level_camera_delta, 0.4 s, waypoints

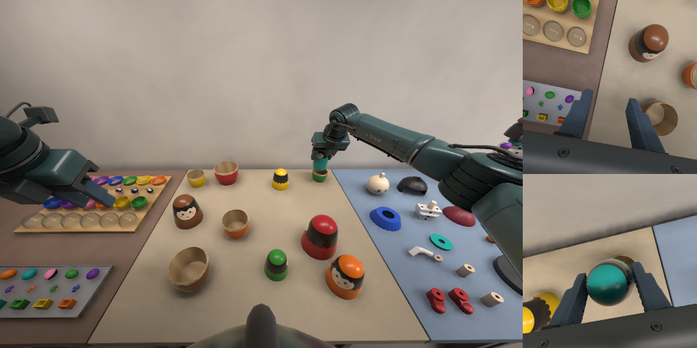R 232 342 586, 0 88 47, 100 0 -1, 52. L -319 236 239, 0 94 33, 100 0 1, 41. Base. Head 0 36. Camera 1256, 0 59 81, 100 0 0

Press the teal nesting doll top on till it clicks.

R511546507500500500489 L500500500
